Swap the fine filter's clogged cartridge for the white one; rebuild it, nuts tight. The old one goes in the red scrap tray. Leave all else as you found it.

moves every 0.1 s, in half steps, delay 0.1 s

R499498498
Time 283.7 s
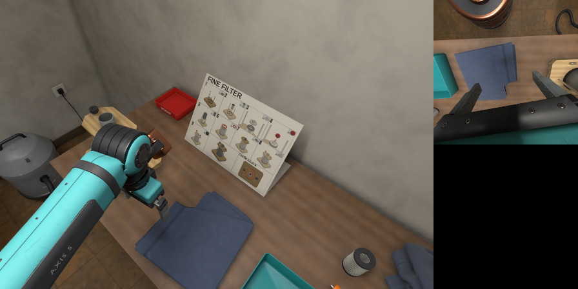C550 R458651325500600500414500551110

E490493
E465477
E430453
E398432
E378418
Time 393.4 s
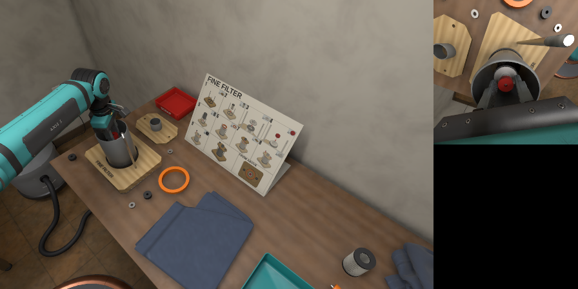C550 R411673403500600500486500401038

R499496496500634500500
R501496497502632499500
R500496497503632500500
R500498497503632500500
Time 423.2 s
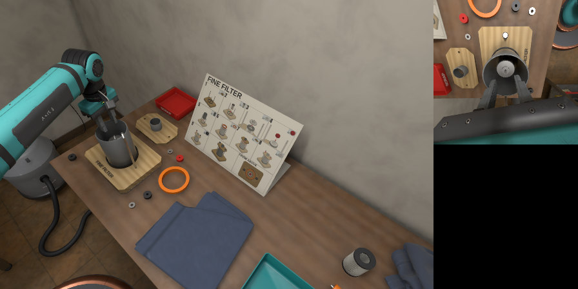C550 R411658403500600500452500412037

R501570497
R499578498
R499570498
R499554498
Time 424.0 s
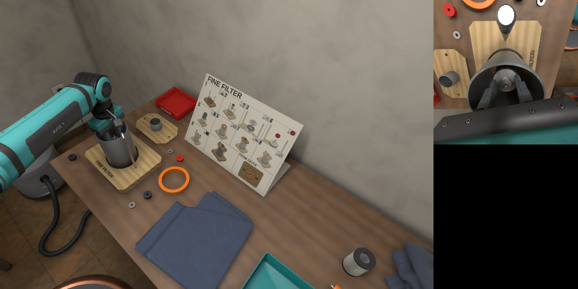C550 R411676403500600500452500412037

R499498498500500500463
hold
hold
hold
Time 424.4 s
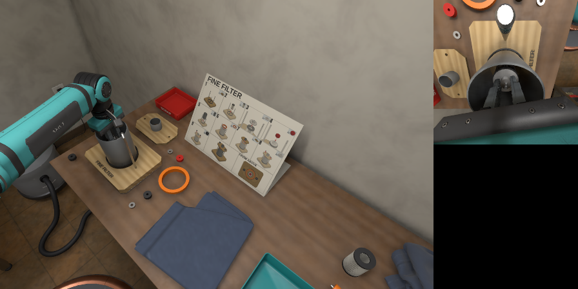C550 R411676403500600500452500412020

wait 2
R501482497
R501464497
R501430497
R501406497
R510392497
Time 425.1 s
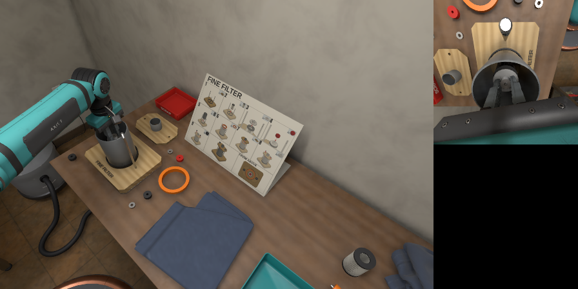C550 R411671403500600500452500412020

R523398496
R554432495
R587472491
R618514490
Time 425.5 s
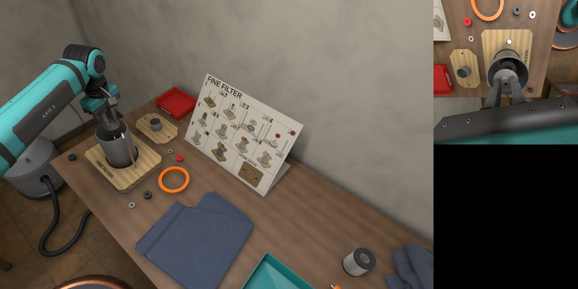C550 R415653403500600500452500412020

R636540487
R645554486
R648560487
R646564488
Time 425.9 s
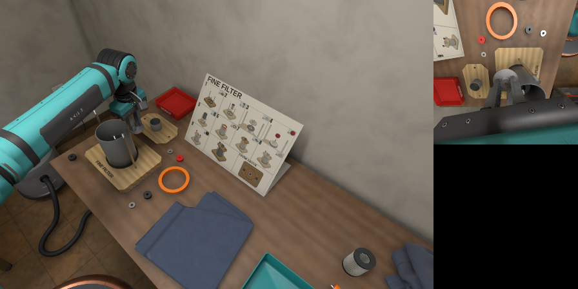C550 R437659401499600500452499412020

R644568487
R636580487
R628592489
R612610491
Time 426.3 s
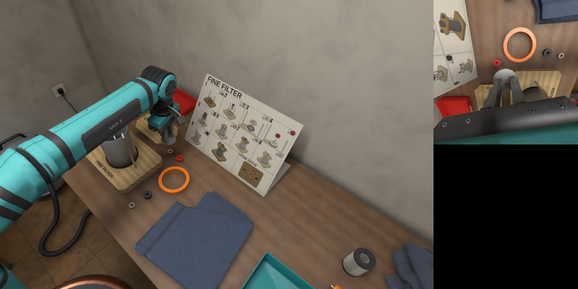C550 R463671399499600500452499412020

R594624492
R564630492
R540626494
R519600497
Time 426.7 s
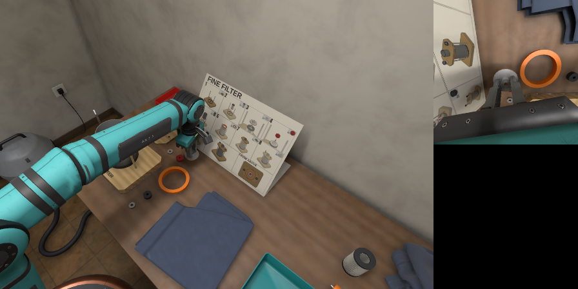C550 R481692398499600499452499412020

R506570499
R499536498502500499500
R497512499
hold
